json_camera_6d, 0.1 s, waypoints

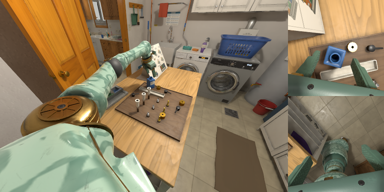R 354 163 162, 0 78 63, 57 52 -64, 110. L 57 -179 773, 27 60 75, 58 52 -62, 70. Base. Head 55 39. Camera 489, 0 -78 -63
{"right": {"position": [0.354, 0.163, 0.162], "rotation": [0.818, -0.364, 0.445, 0.575, 0.516, -0.635], "gripper": 0.110}, "left": {"position": [0.057, -0.179, 0.773], "rotation": [0.767, -0.605, 0.213, 0.584, 0.521, -0.623], "gripper": 0.070}, "base": [0.000, 0.000, 0.000], "head": [0.959, 0.683]}

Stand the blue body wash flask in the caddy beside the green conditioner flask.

{"right": {"position": [0.355, 0.164, 0.162], "rotation": [0.818, -0.365, 0.444, 0.575, 0.516, -0.635], "gripper": 0.110}, "left": {"position": [0.057, -0.162, 0.788], "rotation": [0.772, -0.602, 0.204, 0.575, 0.525, -0.627], "gripper": 0.071}, "base": [0.000, -0.001, -0.001], "head": [0.952, 0.683]}
